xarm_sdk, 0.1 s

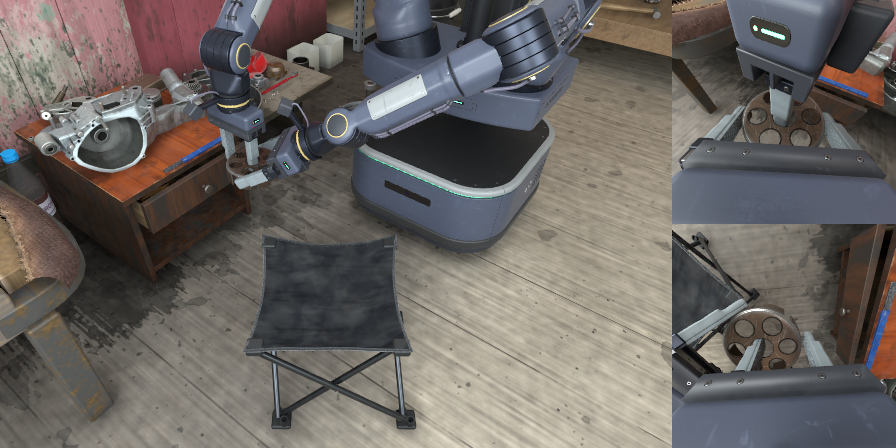R 604 -197 191, 0 0 -100, 0 -100 0, 55. L 603 -169 185, 37 -78 -50, -91 -42 0, 107. Camera 1150 461 773, -59 -45 -68, -61 79 0
right.set_servo_cartesian([604.1, -196.8, 190.7, 179.9, 0.0, -0.2])
right.set_gripper_position(425)
left.set_servo_cartesian([602.6, -168.5, 184.7, 179.9, -60.0, -64.9])
left.set_gripper_position(829)

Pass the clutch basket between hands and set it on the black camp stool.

right.set_servo_cartesian([603.3, -196.8, 192.8, 179.9, 0.0, -0.2])
left.set_servo_cartesian([603.3, -167.3, 185.9, 180.0, -60.1, -64.9])
left.set_gripper_position(752)
